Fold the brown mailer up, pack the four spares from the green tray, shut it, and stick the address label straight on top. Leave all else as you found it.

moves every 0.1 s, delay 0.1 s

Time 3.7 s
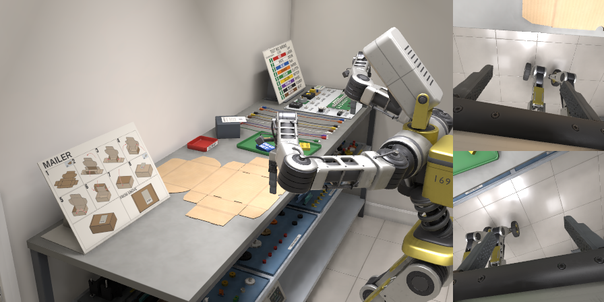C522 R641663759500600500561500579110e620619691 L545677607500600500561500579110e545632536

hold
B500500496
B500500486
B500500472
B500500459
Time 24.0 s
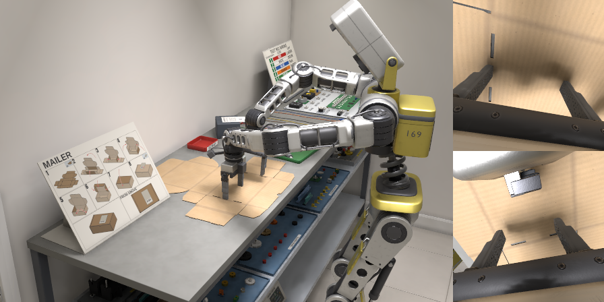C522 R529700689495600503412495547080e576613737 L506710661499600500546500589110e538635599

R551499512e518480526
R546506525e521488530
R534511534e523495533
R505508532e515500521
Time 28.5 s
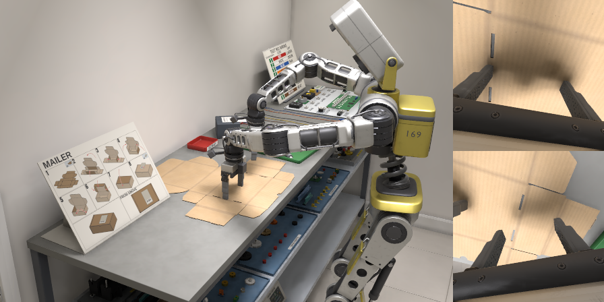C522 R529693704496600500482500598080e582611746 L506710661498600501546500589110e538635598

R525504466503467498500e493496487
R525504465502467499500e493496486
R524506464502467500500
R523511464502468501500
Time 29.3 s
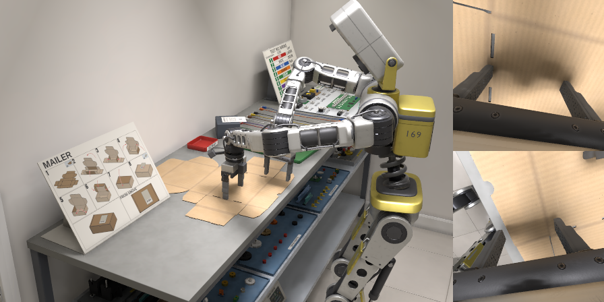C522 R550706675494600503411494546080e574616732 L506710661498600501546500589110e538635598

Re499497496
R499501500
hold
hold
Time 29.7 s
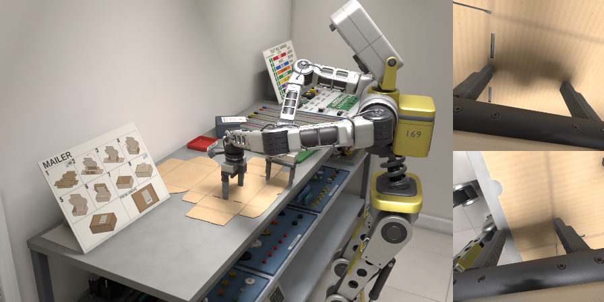C522 R550707675494600503411493545080e574615731 L506710661498600501546500589110e538635598

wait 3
R500501500
hold
hold
R498500500
R497504500
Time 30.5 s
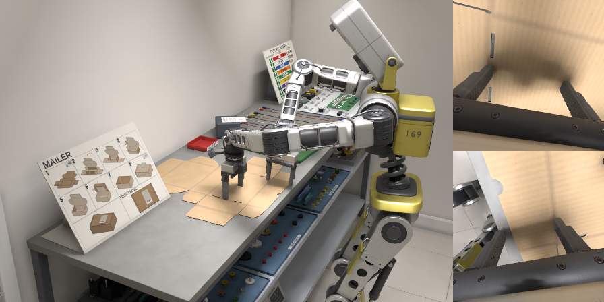C522 R550707675494600503411493545080e574615731 L506710661498600501546500589110e538635598

R496512501
R497515501
R497510501
R494507503
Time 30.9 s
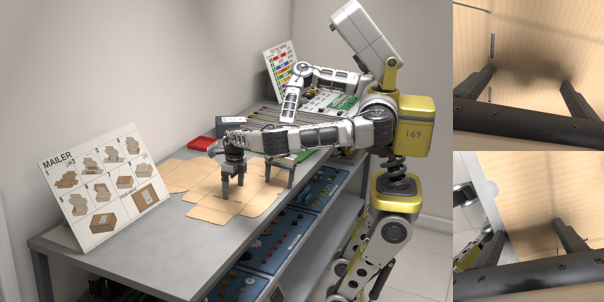C522 R549710675494600503411494545080e573617731 L506710661498600501546500589110e538635598

R488507506
R486506507
R486506507
R490503506
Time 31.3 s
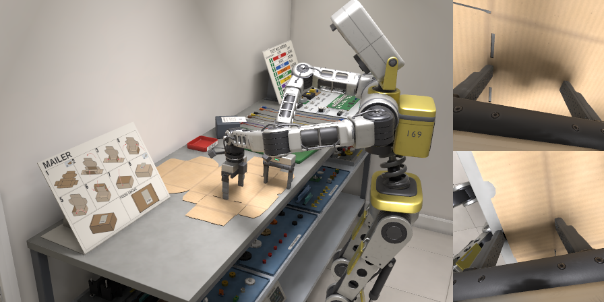C522 R548710676497600501411497545082e573619732 L506710661498600501547500588110e538635598

R490499505
R490494505
R489489505
R488485505
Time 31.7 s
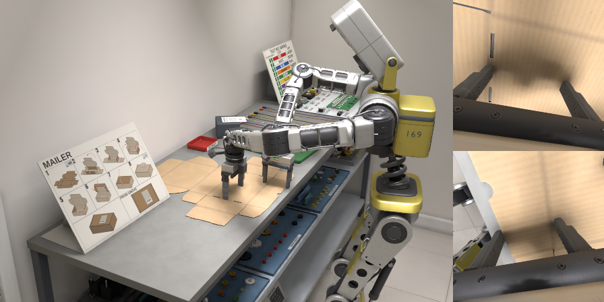C522 R547709677496600502411496545082e574617732 L506710661498600501546500589110e538635598

R486482505
R486484505
Re501491499
hold
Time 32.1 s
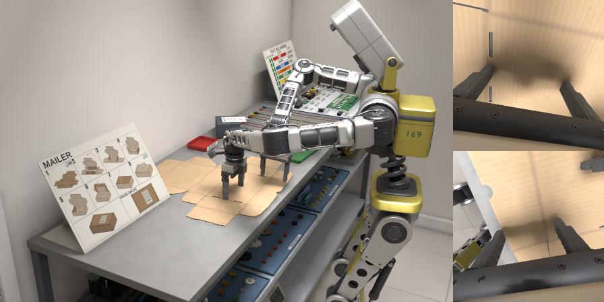C522 R544702678495600503411494545080e575614734 L506710661498600501547500589110e538635598

L507519497501501497500
hold
R502502498
R508505496500498500500 L507520497499501498500
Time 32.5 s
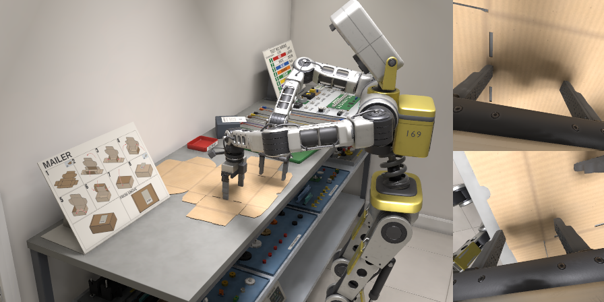C522 R544702678494600503411493545080e575613733 L506710661498600501547500589110e538635598

R512509496500497500500 L507521497498501498500
R511512496 L507521497497501498500
R507511497 L507521497496501499500
hold
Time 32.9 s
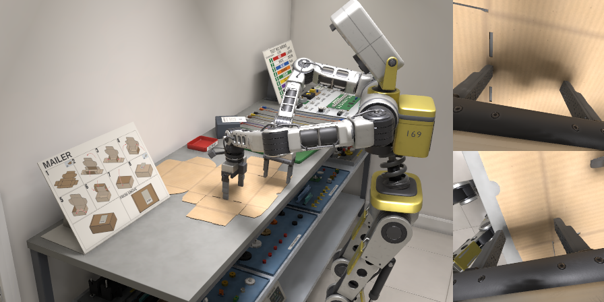C522 R549706676494600503410493543080e574615732 L506710661498600501547500589110e538635598

hold
hold
hold
R497509501 L507522496
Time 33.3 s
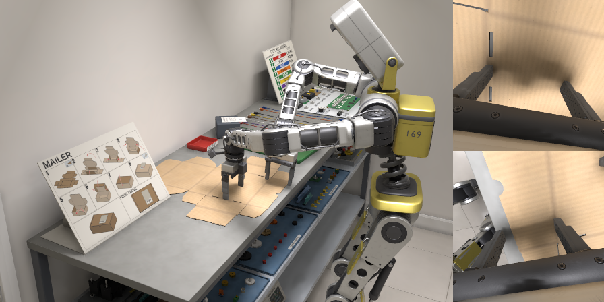C522 R549706676494600503410493543080e574615732 L506710661498600501547500589110e538635598

R495516502 L507522495
R495513502 L506523494
R495507502
R490507505 L506523493
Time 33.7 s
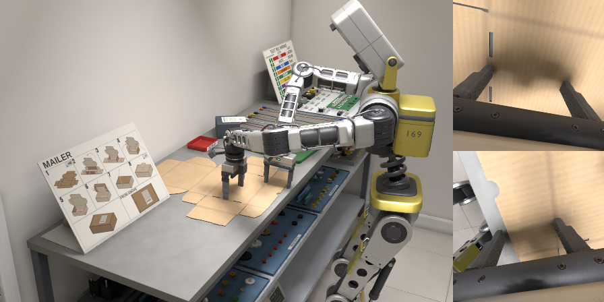C522 R548710676495600502410494543081e574618732 L506710661498600501546500589110e538635598

R486507507501500501500
R485506507
L506523493496501498500
hold
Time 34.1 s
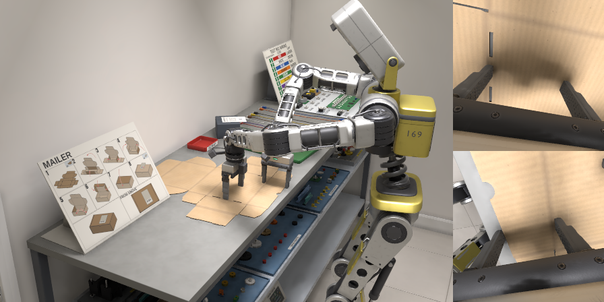C522 R546710677497600501409497542082e574619733 L506710661497600501546500589110e538635598

hold
R492504504
R492502504 L505524492495501499500
R492500504
R491498504
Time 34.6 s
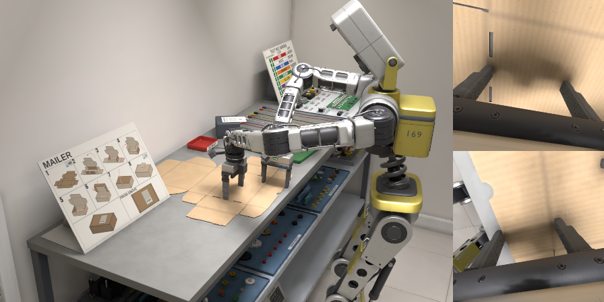C522 R546710677496600502409496542082e574619733 L506710661497600501546500589110e538635598

R491494504
R490491505
R489490505
R488489506e502488501
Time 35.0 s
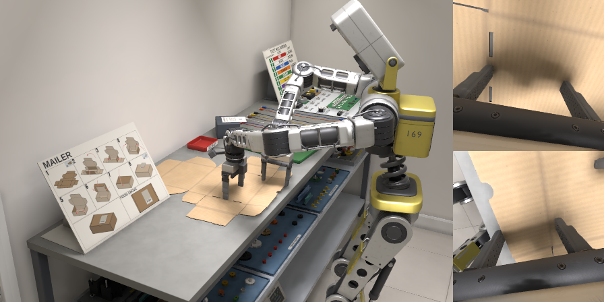C522 R546707677496600502410495542083e574617733 L506710661497600501546500589110e538635598

R486487506
R485486507501500502507
R486491506
hold
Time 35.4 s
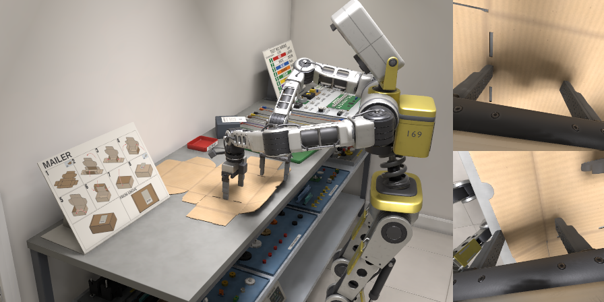C522 R544702678497600502409496542083e575614734 L506710661497600501546500589110e538635598

R490500505
hold
R490501505
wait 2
R488497506
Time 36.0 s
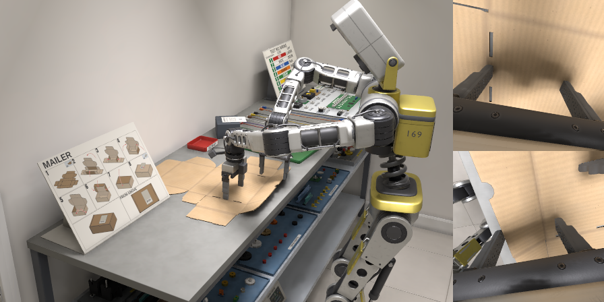C522 R544701678496600502409496542083e575613734 L506710661497600501546500589110e538635598

R485493507
R482490509
R479489510
R475490512
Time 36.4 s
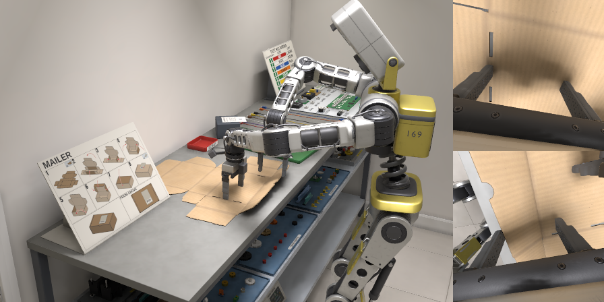C522 R542698679497600501409497542083e575612735 L506710661497600501546500589110e538635598

R472492514
R471495514
R471499514
R472507513e497508496
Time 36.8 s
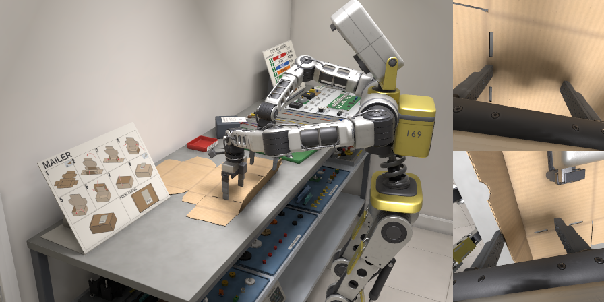C522 R532693684495600502409494542081e576613735 L506710661497600501546500589110e538635598

R474517512500500499500e495514493
R475523512e494517491
R477524511
R485518507
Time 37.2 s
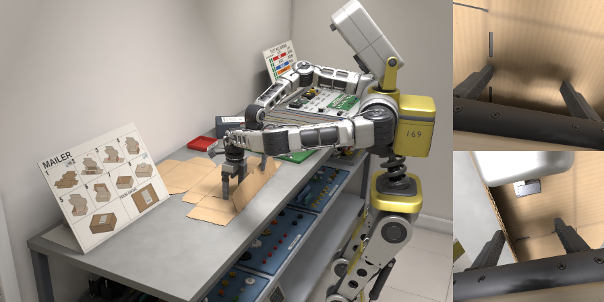C522 R523698688496600502409496542080e574617733 L506710661498600501546500589110e538635598

R497508502
R519499501
R541494503
R551494508e518477531
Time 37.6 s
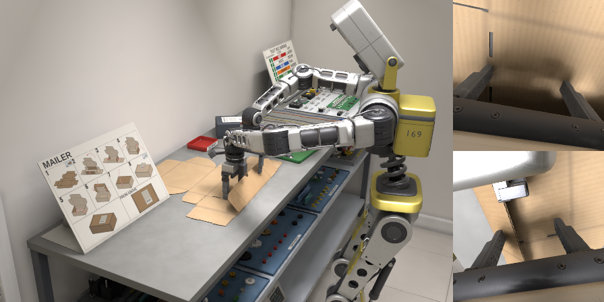C522 R526700690496600502409496542080e576616738 L506710661498600501546500589110e538635598

R551499515e520479530
R544505527
R532509536
R504508532
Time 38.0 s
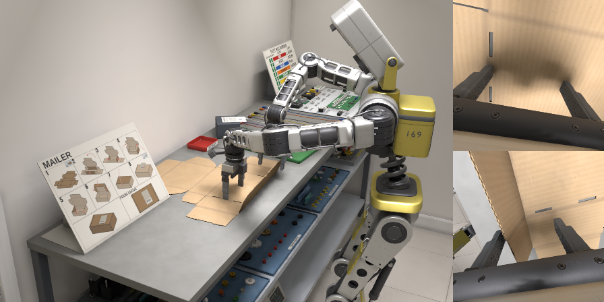C522 R547700699495600502409494542080e586611752 L506710661498600501546500589110e538635598

R476504522
R461501511
R458501504e486507484
R462502494e484506479
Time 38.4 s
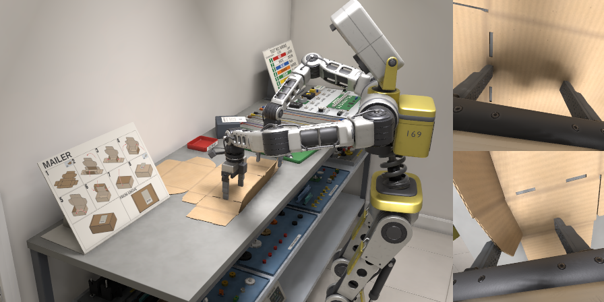C522 R538701707496600502409495542080e584614750 L506710661498600501546500589110e538635598

R468501484
R476503477
R482506473
R490509471
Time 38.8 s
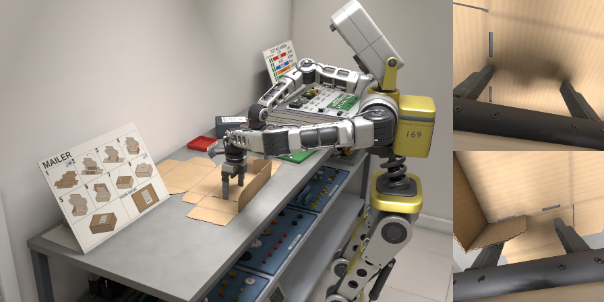C522 R526702700496600502409495542080e577618740 L506710661498600501546500589110e538635598

R498510472
R504509477e494500486
R507507483
R505505491
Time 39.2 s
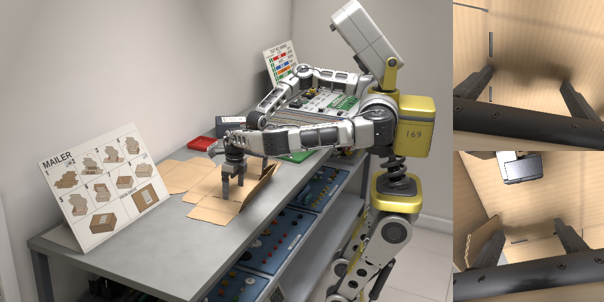C522 R526705690496600503409495542080e574620734 L506710661498600501546500589110e538635598

R498500500499502500500
R482487513499506499500
R468474528499513499500
R468474532499522499500
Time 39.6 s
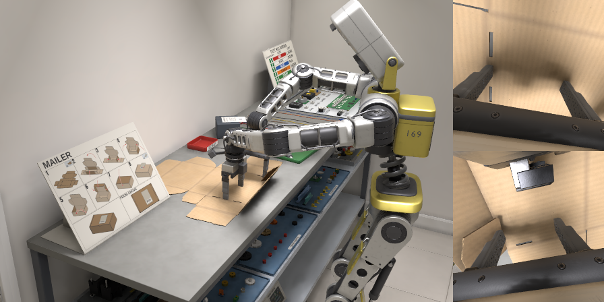C522 R522701692496600502412495548080e575618735 L506710661498600501546500589110e538635598

R476482530498529498500
R483491525498532499500e501498502
R487497523498533500500e501496502
R489500520497533501500
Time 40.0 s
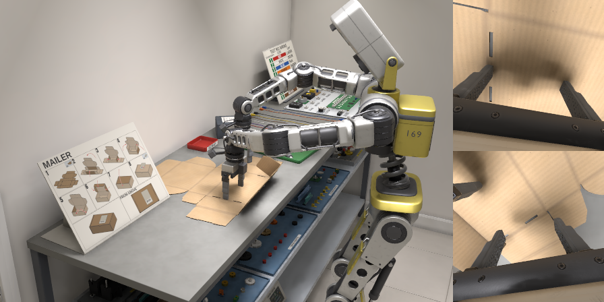C522 R513694704498600500442498581080e575617736 L506710661498600501546500589110e538635598

R491502519497533502500
R493505518498532503500
R493507518498532504500
R494510517497532504500e504499509
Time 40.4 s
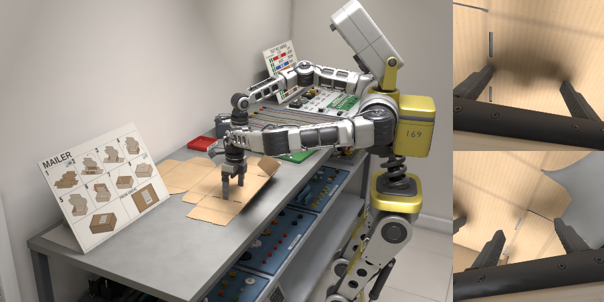C522 R510694713493600498488501599080e577618740 L506710661498600501546500589110e538635598

R494515516497532504500
R494526515498530505500
R494535513498526504500
R495525508499515502500
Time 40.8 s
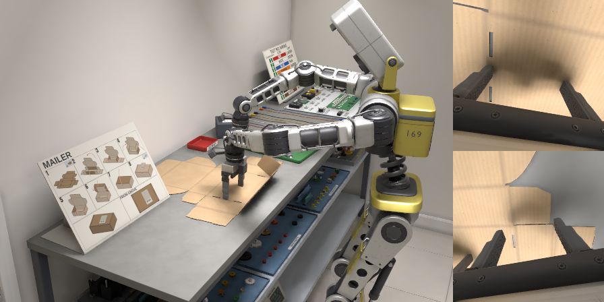C522 R508703720486599499534506594080e578622743 L506710661498600501546500589110e538635598

R497509502
hold
R499502500500500500500
hold
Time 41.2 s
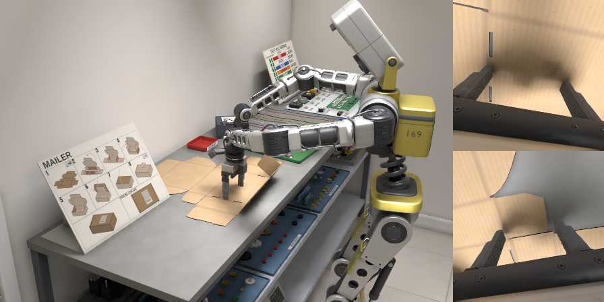C522 R508707721484599500542507590080e578623742 L506710661498600501546500589110e538635598

R498501500
hold
hold
R498502500
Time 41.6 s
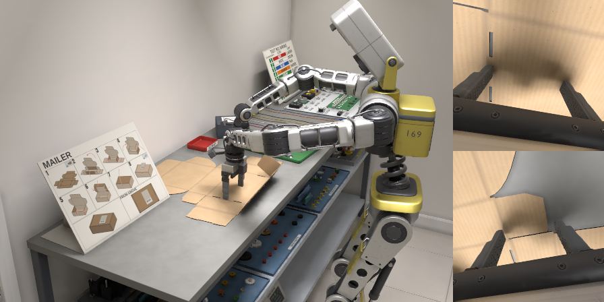C522 R508707721484599500542507590080e578623742 L506710661498600501546500589110e538635598

hold
R498503499
hold
R498502500
hold
R498504500
R497510500
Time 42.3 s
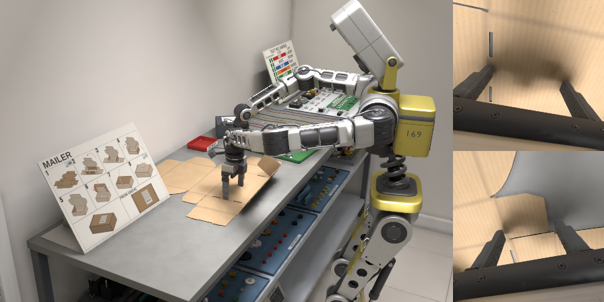C522 R508707721484599500542507590080e578623742 L506710661498600501546500589110e538635598

R496512500
R497509499
R496506496
R494506491
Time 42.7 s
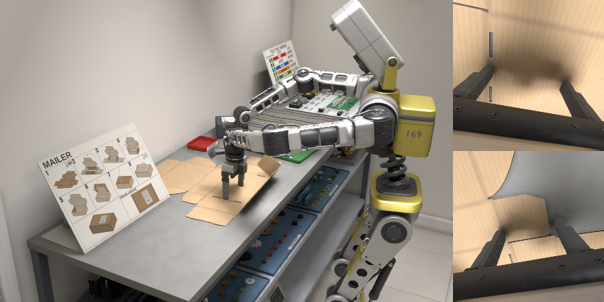C522 R507709721484599500543507590080e577625741 L506710661497600501546500589110e538635598

R493501489499499500500
R494492490
R494482492e500487499
R493477488e499484497
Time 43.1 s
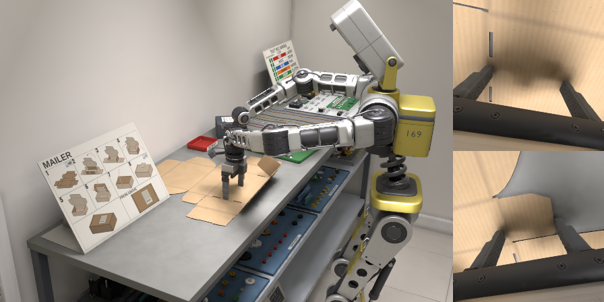C522 R506707719486599501543505590082e576623739 L506710661498600501546500589110e538635598

R491477484e498486494
R489480481499499502500
R488485480499499504488
R487488480499500505500
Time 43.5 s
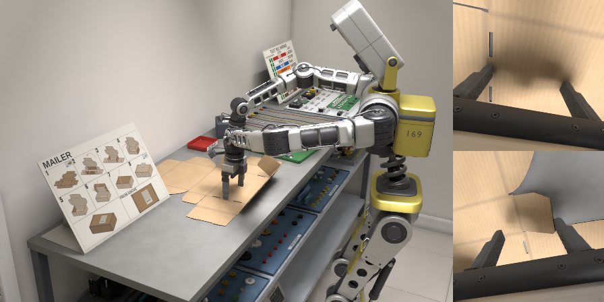C522 R504697714484599502542504590082e575617736 L506710661497600501546500589110e538635598

R487493481500500506474
R487501481501499506500
R487512483501499507487
R486521485501500509500
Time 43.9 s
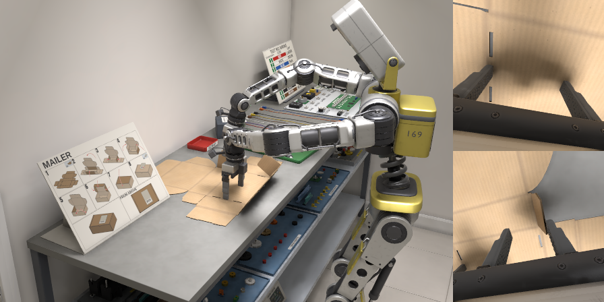C522 R501691708478597505543505590056e574615733 L506710661497600501546500589110e538635598

R486530486502500507500
R486538486e491530483
R488544491e492535482
R490532488 L505524493
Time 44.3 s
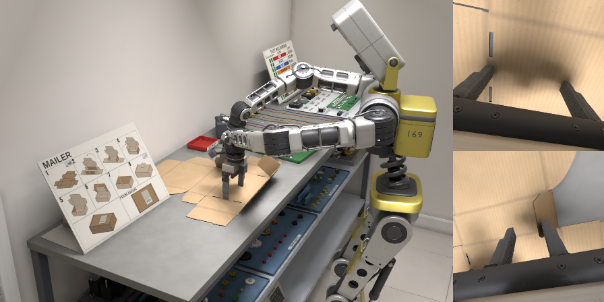C522 R496698699470595508542506590044e571620726 L506710661497600501546500589110e538635598

R494521491 L505524492
R496511496
R502492506499500499500 L503510492495500499500
R511469519499500496500 L500485491497498498500e499488495
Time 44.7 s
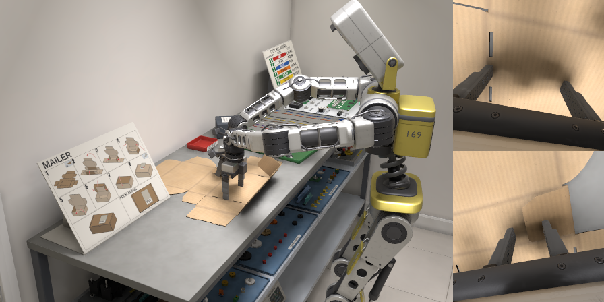C522 R494707696469595507542507591044e570628721 L506710661498600501546500589110e538635598

R518450525499500493512 L496459486498497499493e499475486
R523444518497499490500 L495442481500498501500e500469477
R524457495496499487540 L498448469500499500490
R522479464496500484500 L501460456500499499500
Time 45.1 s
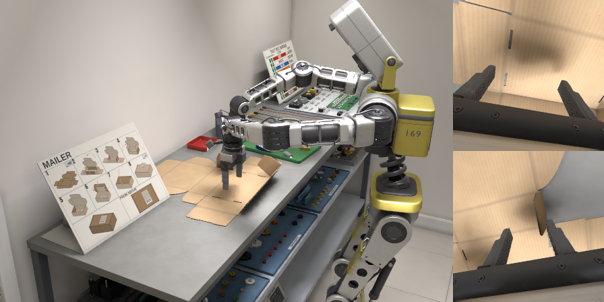C522 R501689704478598505542505591056e574614732 L505695655499600500543500590103e537627591

R522503448497500485525e489504467 L508470448500499500494
R524527453499499490500 L517480445
R520547469499500494500 L525489446499500499496
R512559484 L530497447
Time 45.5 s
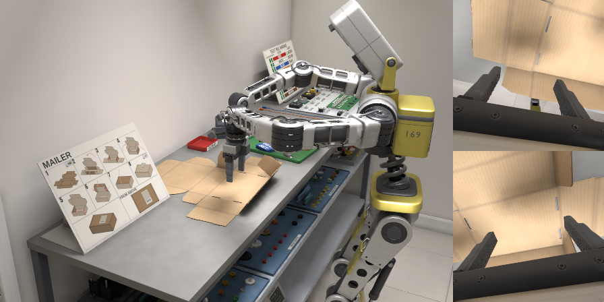C522 R511689686498600501542500591110e571615723 L509681633499600501542500591087e544620570

R506555494e497530491 L530510450500500499497
R503541498501500500500 L527525457
R500524500 L520541470
R499501501 L496495505500500500500
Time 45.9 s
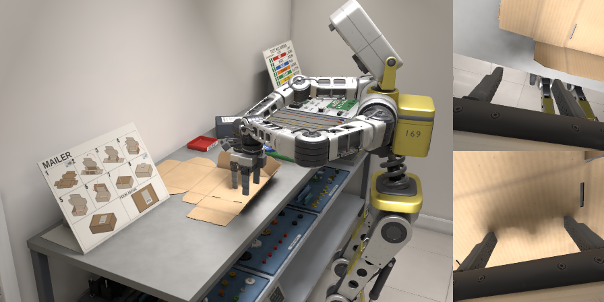C522 R515710682501600500542500591110e570627719 L522685612500600501542500591080e557623549

R500503500
R500501501500500500500
hold
hold
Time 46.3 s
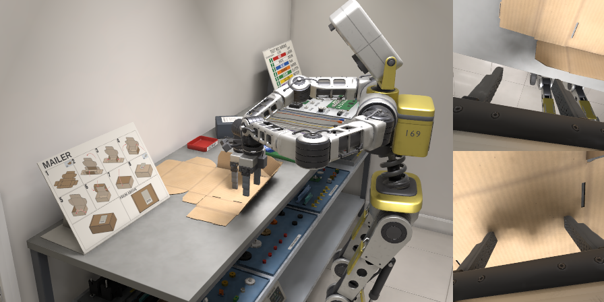C522 R515710682500600500542500591110e570627719 L521683613500600501542500591080e556623550

R501504500 L507508492
R502508500 L514517485
R503511500 L510526488
R503514500 L502531495
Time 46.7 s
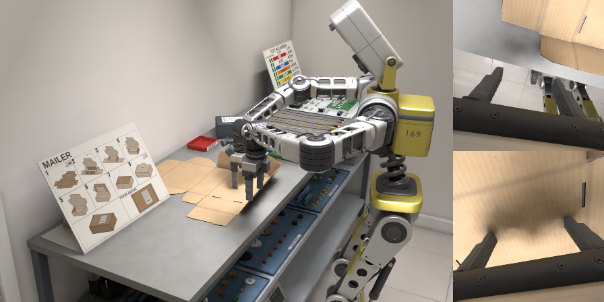C522 R514710682499600500542500591110e570627719 L524688609500600501542500591080e560625546

R503515500 L498534500e496506504
L497531501
L497519501
L495507502
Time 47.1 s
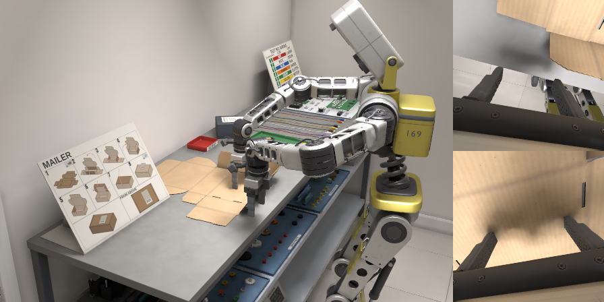C522 R514710682499600500542500591110e570627719 L524700609500600500542500591080e559627548

L479501510
L462500520
L459500527
L464506531499500500500
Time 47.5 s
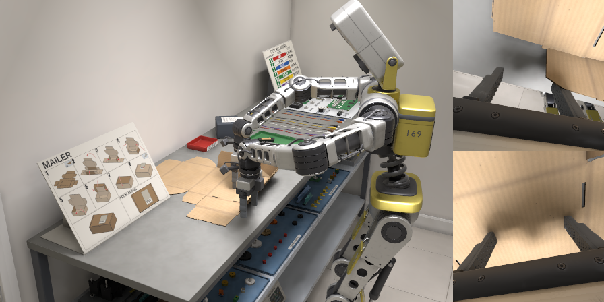C522 R514710682499600500542500591110e570628719 L514700614499600502542499591079e551628557

L479510535
L494510537
L506512533e487502527
L512514529
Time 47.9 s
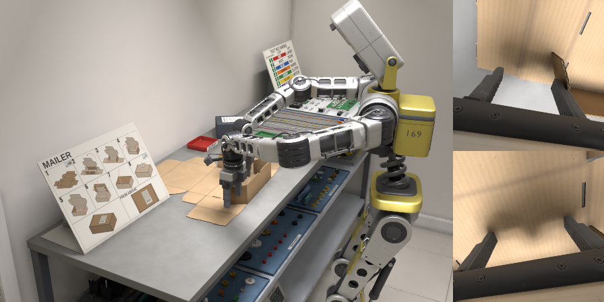C522 R514710682499600500542500591110e570628719 L505700627500600503542498591079e545630567

L515510526
L517509519
L516509511
L513507504
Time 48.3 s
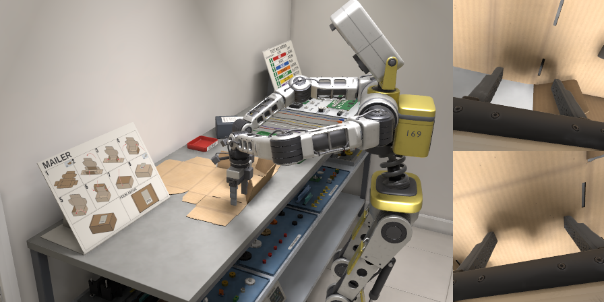C522 R514710682499600500542500591110e570628719 L513705638499600500542500591080e542632575

L508504500
L498500500
L478489505
L459478511
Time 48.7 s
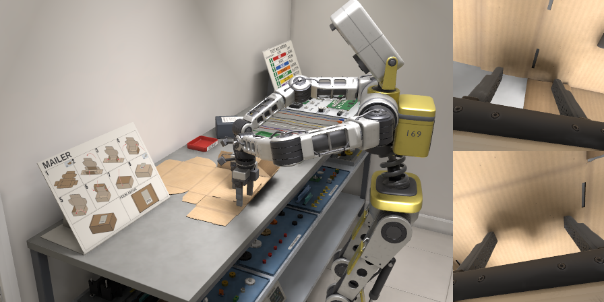C522 R514710682499600500542500591110e570628719 L514706639500600500542500591080e541631576

L449479515e490491533
L445486516501500500500
L442493514504500503500
L443503510506500506500
